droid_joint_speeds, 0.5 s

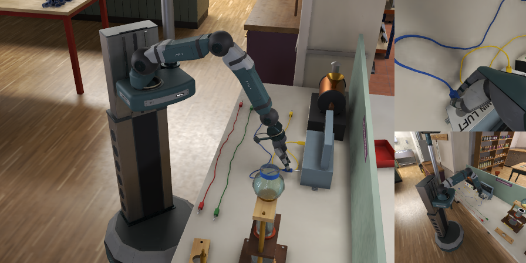R joints -42 65 86 3 -114, 556 392 824, 79 -4 -61, -50 53 -68, 4, tips 17 32 124, 16 58 126, 7 45 63. Torso joints 732. Base. Camera 1657 -652 1970, -73 41 -54, 50 87 -2

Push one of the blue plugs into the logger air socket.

[-0.01, 0.01, -0.03, -0.04, 0.10, 1.00, 0.000, 0.000, 0.000, 0.000, 0.000, 0.000, 0.000, 0.000, 0.000, 0.000, 0.000, 0.000, 0.000]
